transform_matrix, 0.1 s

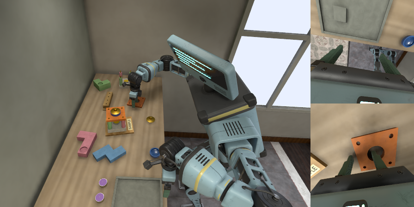R 511 -298 841, 1 0 -100, -24 -97 0, 55. L 357 350 970, 0 0 -100, -10 -100 0, 110. Base. Camera 470 746 1717, -8 -76 -64, -100 4 7
right matrix: 0.970 -0.241 0.007 0.511 -0.241 -0.971 -0.001 -0.298 0.007 -0.001 -1.000 0.841; gripper: 0.055
left matrix: 0.995 -0.096 0.001 0.357 -0.096 -0.995 0.003 0.350 0.001 -0.003 -1.000 0.970; gripper: 0.110
base: 0.000 0.000 0.000

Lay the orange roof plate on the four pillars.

right matrix: 0.970 -0.241 0.009 0.511 -0.241 -0.970 -0.001 -0.298 0.009 -0.001 -1.000 0.834
